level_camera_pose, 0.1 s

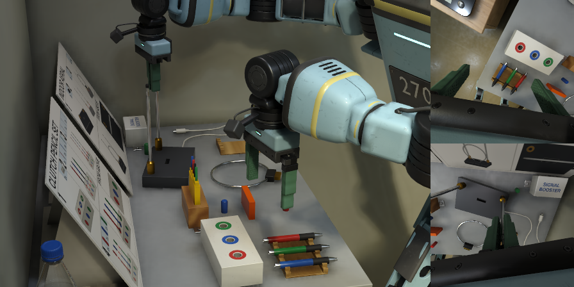R -150 587 1659, 1 100 1, -47 -1 88, 7. L 94 584 1119, 0 100 0, -45 0 90, 110. Base. Camera 795, 0 41 91, 100 0 0
R463647665501600501453499588007 L524646530500600500455500590110 B500500500

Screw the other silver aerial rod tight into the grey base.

R463647664502600501502498600005
